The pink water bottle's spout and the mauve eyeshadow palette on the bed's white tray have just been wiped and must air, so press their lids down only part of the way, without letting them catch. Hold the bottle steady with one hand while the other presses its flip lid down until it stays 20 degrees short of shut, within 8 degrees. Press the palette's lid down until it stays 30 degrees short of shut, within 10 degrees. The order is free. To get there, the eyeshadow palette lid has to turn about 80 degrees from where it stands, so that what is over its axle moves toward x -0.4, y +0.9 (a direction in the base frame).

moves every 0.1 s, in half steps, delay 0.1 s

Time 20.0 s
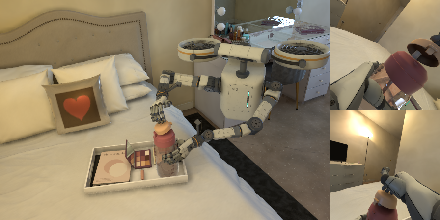C532 R489673509522568430452445432000t555590569i521567625m504567625r487568621l472589609e492669626 L487713504405520523524500597096t515517620i521387619m504388623r487389619l472387596e603707534

hold
hold
Lt500483504i500508503m500510502r500504501
R488498503502502501500t500501499 Lt500491503i500505502m500506501r500502501
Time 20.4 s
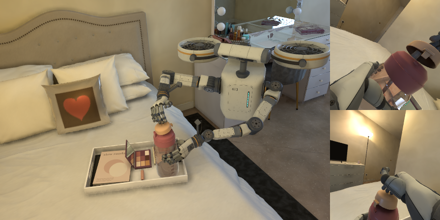C532 R489673509522568430452445432000t555590569i521567625m504567625r487568621l472589609e492669626 L487713504405520523524500597096t515517620i521387619m504388623r487389619l472387596e604707534

R466490506504510502500 Lt500499500i500501500m500501500r500500501
R441492513505518503500 Lt500502499i500498499m500498499r500498499l500498498
R421504519509522504500 Lt500503498i500495497m500496497r500497498l500496496
R410520523509522504500 Lt505508495i500490493m500487490r500493495l499492492
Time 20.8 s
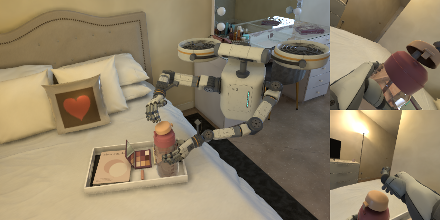C532 R479672512515570431447447434000t555591568i521567625m504567625r487568621l472589609e492668626 L487713504405520523524500597096t515520619i521386618m504387623r487388619l472387596e604707534

R413534522509522504500 Lt501516488i500487490m500485488r500484488l497489488
R413548522510522502500 L508500497t499515486i500489491m500490490
R417552522508520502500e498516499 L525500494t496509488m500493494r500491492l498494494e528502478
R424558522507518503500 L544498491t498502496r500495496e548506467
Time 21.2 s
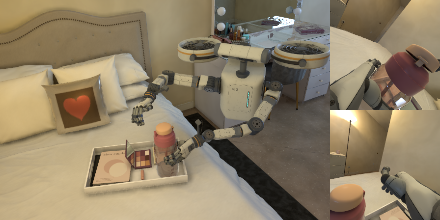C532 R459681517503576434437450440000t555591568i521567625m504567625r487568621l472589609e492670627 L489713504405521523524500597096t516536606i521372608m504372610r487373608l471379588e604708533

R424564522507518503500 L559494485t501500500m500498498l499497496
R428566522507518503500 L567492484t502501500
R431570521507518503500 L567488484
R435574521507518503500 L565480484
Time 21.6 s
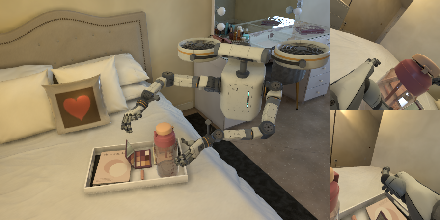C532 R441697522491579440430452447000t555591568i521567625m504567625r487568621l472589609e492672625 L504711500405521523523500597096t515536606i521371607m504370608r487369605l469375583e621710525

R441576519507520503500 L560476484
R446576517507518503500 L555474486
R453572516505518503500 L545476488e548478478
R466552511504514502500e497506477 L532480493
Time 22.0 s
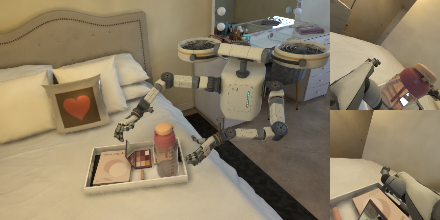C532 R429714527481582446424453455000t555591568i521567625m504567625r487568621l472589609e491673620 L516706497405521523523500597096t515536606i521371607m504370608r487369605l469375583e633707520

R484524506 L514490498
L503498499
hold
hold
R496524505504508500500
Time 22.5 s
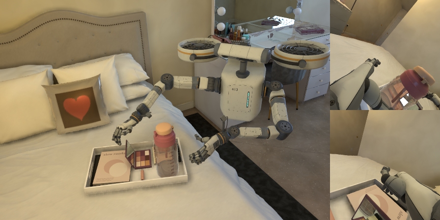C532 R426717527480582447423453456000t555591568i521567625m504567625r487568621l472589609e491673618 L518705497405521523524500597096t515536606i521371607m504370608r487369605l469375583e635706519

R490548508508516502500
R486564511510520502500
R490566513509522504500
R505556509507518503500
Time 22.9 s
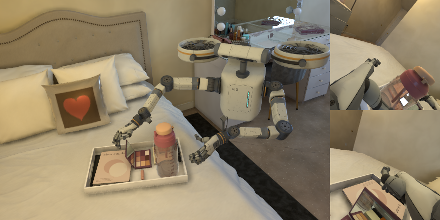C532 R424726529474585454420454462000t555591568i521567625m504567625r487568621l472589609e490675615 L518705497405521523524500597096t515536606i521371607m504370608r487369605l469375583e635706519

R522538506504514502500e502488481
R541516506501510503500e501488503
R557498506497504505500e502484521
R565494508494500508500e502486525
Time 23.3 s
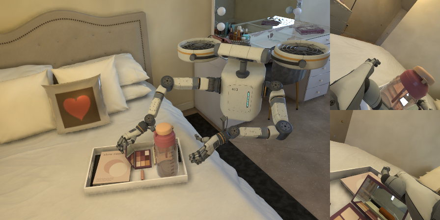C532 R430734531466585459417452470000t555591568i521568625m504567625r487568621l472589609e491672613 L518705497405520523524500597096t515536606i521371607m504370608r487369605l469375583e635706519

R569498508492498512500e502492521
R569506508492500514500i500499500
R564514505492500512500
R553520504493500510500
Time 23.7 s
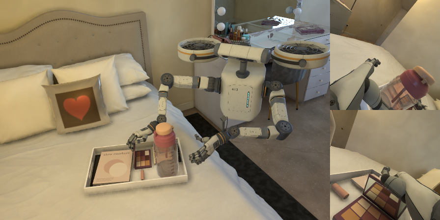C532 R445734532458578454422443473000t555591568i521568625m504567625r487568621l472589609e491672616 L518705497405520523524500597096t515536606i521371607m504370608r487369605l469375583e635706519

R540522505494500508500e499502478
R529522504495500506500e500498471
R522520501e500498476
R517516501e500500485
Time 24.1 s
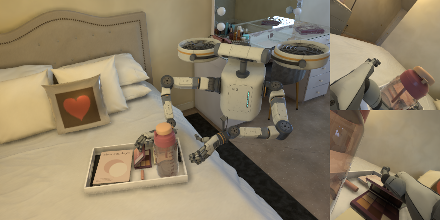C532 R453738533454574451426437476000t555591568i521567625m504567625r487568621l472589609e491673611 L518705497405520523524500597096t515536606i521371607m504370608r487369605l469375583e635706519

R511512501
hold
R502502501
hold
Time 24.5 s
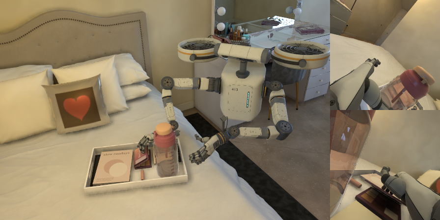C532 R455740533454574451426437476000t555591568i521567625m504567625r487568621l472589609e491673609 L518705497405520523524500597096t515536606i521371607m504370608r487369605l469375583e635706519

R500500500
R498496499
R498478504
R498462510
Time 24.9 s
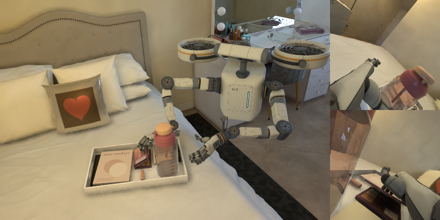C532 R455739533454574451426437475000t555591568i521567625m504567625r487568621l472589609e491672612 L518705497405520523524500597096t515536606i521371607m504370608r487369605l469375583e635706519

R495454520499500502500
R492456532
R492460536
R497472531500498500500e531612609
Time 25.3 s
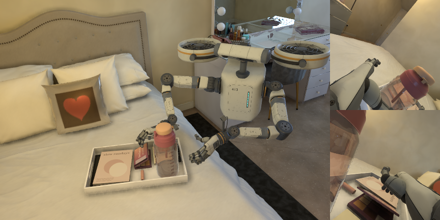C532 R453730539453574451426437476000t555591568i521567625m504567625r487568621l472589609e492679630 L518705497405520523524500597096t515536606i521371607m504370608r487369605l469375583e635706519

R498480528
R491480533
R492478536
R491478533
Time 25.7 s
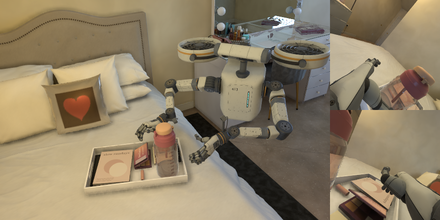C532 R452725546454574451426437475000t555591568i521567625m504567625r487568621l472589609e500696645 L518705497405520523524500597096t515536606i521371607m504370608r487369605l469375583e635706519

R495486520
hold
hold
R500496500499498502500
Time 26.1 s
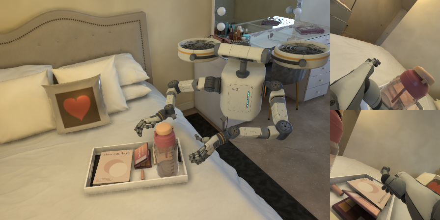C532 R452723550454574451426437475000t555591568i521567625m504567625r487568621l472589609e502698647 L518705497405520523524500597096t515536606i521371607m504370608r487369605l469375583e635706519

R500484500505494504500
R503470497512488508500
R507452494517480512500e505498509
R512440492522476514500e506506507
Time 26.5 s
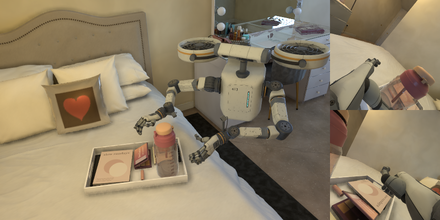C532 R453716549454575453433436464000t555591568i521567625m504567625r487568621l472589609e503697649 L518705497405520523524500597096t515536606i521371607m504370608r487369605l469375583e635706519

R518434490524476515500e498496499
R524430487523476517500e492486494 L500500500
R528432482523476517500e487482490 L489506504
R532432479523474517500e484480482 L478510510
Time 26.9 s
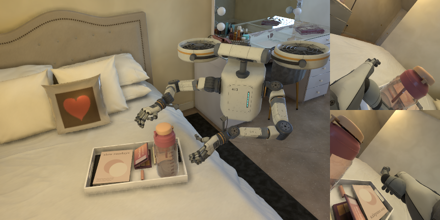C532 R457701547453577458449437441000t555591568i521567625m504567625r487568621l472589609e501695648 L517705497405521523524500597096t515536606i521371607m504370608r487369605l469375583e634706519

R534434478524474515500 L469516514
R539436476524476515500 L463518518
R541438473524476515500 L459518518
R542438471522476514500 L457516518
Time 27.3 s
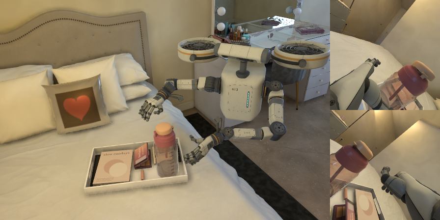C532 R465689542452579462466443425000t555591568i521567625m504567625r487568621l472589609e498690643 L510708500405520523524500597096t515536606i521371607m504370608r487369605l469375583e629708521

R543442469522476514500 L458514516501498498500
R544446467523476517500 L459512517
R544452465523474517500 L460510515e461492513
R544458465522476514500 L462508511e464480507
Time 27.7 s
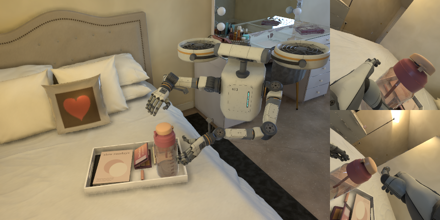C532 R474676535449579467488455411000t555591568i521567625m504567625r487568621l472589609e493679634 L501712504405521523523500597096t515536606i521371607m504370608r487369605l469375583e619711526

R544462463522476514500 L465504510e465480508
R543466460522476514500 L467502509e468484512
R542474457524476515500 L470502508e471484511
R539482458522476514500 L474502508e473484510
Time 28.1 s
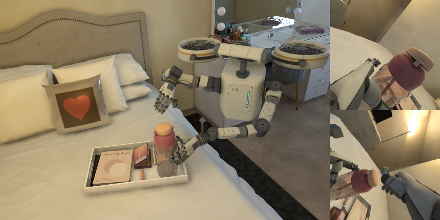C532 R485667526445579472512474404000t555591568i521567625m504567625r487568621l472589609e493663621 L492713506405521523523500597096t515536606i521371607m504370608r487369605l469375583e610706528

R537492458522474514500 L477500507e477488512
R533498456522474514500 L480500506e479490512
R529508456522476514500 L483500503e482492510
R525514459520478514500 L486500502e485494509
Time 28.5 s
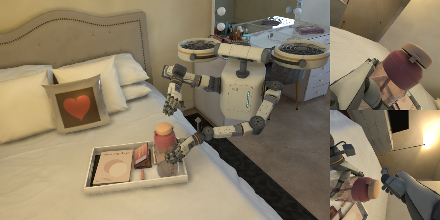C532 R493667516441577474532493406000t555591568i521567625m504567625r487568621l472589609e495654611 L487713507405521523523500597096t515536606i521371607m504370608r487369605l469375583e605703531

R513512475511486509500 L493500501
R503504493503496503500
R500502500
hold
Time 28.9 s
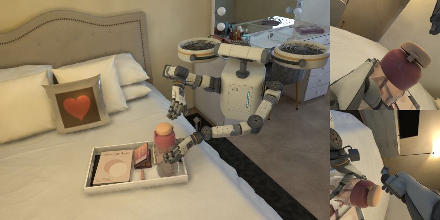C532 R494668513440576475538500407000t555591568i521567625m504567625r487568621l472589609e496653607 L486713508405521523523500597096t515536606i521370607m504370608r487369605l469375583e604703531

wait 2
Rt503499501i500502500m500501500l500500501
Rt517487513i501512502m500507501r501495498l501499501
Rt521462533i501521502m501519502r502480485l503482502
Rt500435548i502531499m502530501r502474467l506458489
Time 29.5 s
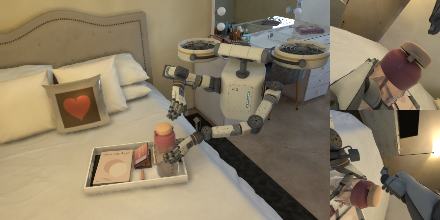C532 R494668513440576475538500407000t566585575i521575627m504572626r488564620l472587609e496653607 L487713508405521523523500597096t515536606i521370607m504370608r487369605l469375583e604703531

Rt458418543i502527497m502530499r502480453l507452466
Rt441436523m502520498l505472452
Rt454461504r501499483l506493464
Rt483483497r500500494l502503484
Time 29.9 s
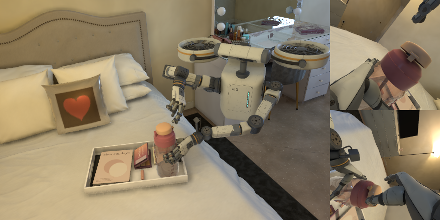C532 R494668513440576475538500407092t527498626i524606624m506605626r490539571l478536569e496653607 L487713507405521523523500597096t515536606i521370607m504370608r487369605l469375583e604703531

Rt494493498r500501496l501502495
Lt500492508i500512510m500512510r500512510l502509511
Lt500488510
Li500501501m500512509r500513510l502509510
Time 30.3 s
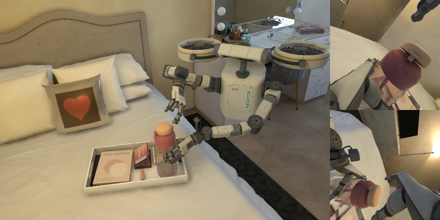C532 R494668513440576475538499407096t516487623i524606624m506606625r490540567l479539560e496653607 L487713507405521523523500597096t515535608i521373609m504372610r487372607l470377586e604703531

Lt500492505i500493494m500512508r500513508l501512509
Lt500498502i500500499m500502501r500504502l500505504
Lt500499500i500510506m500502499l500499500
Lt500489504i500516509m500503498r500499499
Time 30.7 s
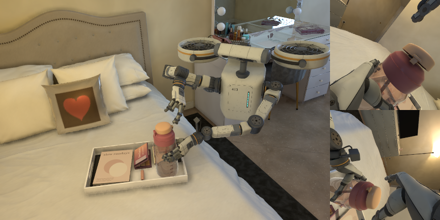C532 R494668513440576475538500407096t516487623i524606624m506606625r490540567l479539560e496653607 L487713507405521522523500597096t515524616i521375611m504383619r487384617l472391599e604703531

Lt501481507i500516508m500507501r500505502
Lt501483506i500512505m500506501
Lt501482505i499516506m500510504l500504503
Lt501482504i499516506m500511504r500504501
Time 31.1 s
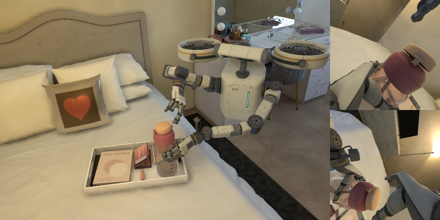C532 R494668513440576475538500407096t516487623i524606624m506606625r490540567l479539560e496653607 L487713507405521523523500597096t515516620i521385617m504385619r487386617l472389598e604703531

Lt501481504i499516506m500511504l500504503
Lt501478505i499516506l500503502
Lt501476505i499516506m500510503r500501501l500503502
Lt501475505
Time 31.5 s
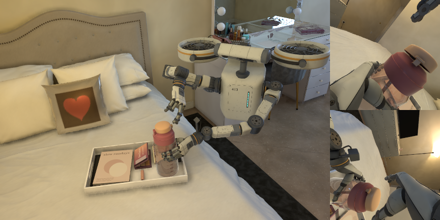C532 R494668513440576475538500407096t516487623i524606624m506606625r490540567l479539560e496653607 L487712507405521522523500597096t515517620i522388620m504388621r487388618l472394601e604703531

hold
Lr500503501l500502501
hold
hold
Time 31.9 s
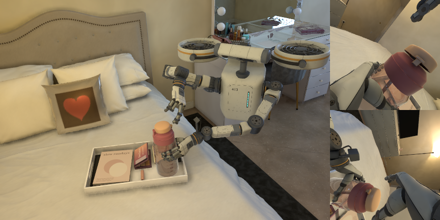C532 R494668513440576475538500407096t516487623i524606624m506606625r490540567l479539560e496653607 L487712508405521523523500597096t516517620i522387620m504388622r487388619l472396602e604703531

Lm500509502l500499500
hold
hold
R490508498 Lt498476504l500502501
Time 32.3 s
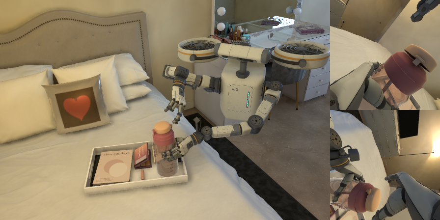C532 R494668513440576475538500407096t516487623i524606624m506606625r490540567l479539560e496653607 L487712508405521523523500597096t517517620i521387620m504388622r487388619l472395602e604703531

R478516494
R471526491501502498500
R467532489 Lt497476504i499516505r501503501l499500500
R467536489
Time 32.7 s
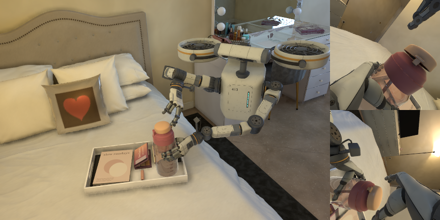C532 R491672512440576476537500407096t516487623i524606624m506606625r490540567l479539560e496654607 L487713508405521523523500597096t517517621i521387620m504388622r487389619l472396602e604703531

R471536491500502500500
R477530492
R483524494500500500500 Lt496476504l501501500
R490514498
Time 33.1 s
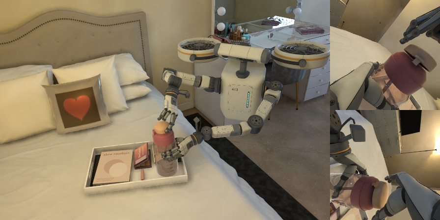C532 R484680510440576477536500407096t516487623i524606624m506606625r490540566l479539560e494658607 L487713508405521523523500597096t517517621i521387620m504388622r487389619l472396602e604703531

hold
R500500500
hold
Rt499505501i500495501m500494500 Lt495476504i499515505m501508502l500501501
